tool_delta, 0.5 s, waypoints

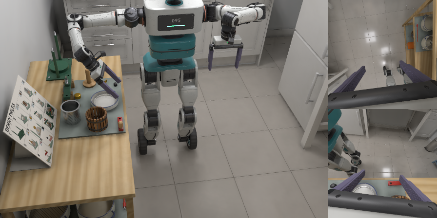R -231 1172 1506, 62 78 -3, 0 -4 -100, 128. L 314 1020 1498, 0 100 0, -99 0 -16, 128. Base. Camera 1354, 1 66 75, 100 -1 0

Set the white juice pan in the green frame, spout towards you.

R402478422485452549500 L500500500 B500500500
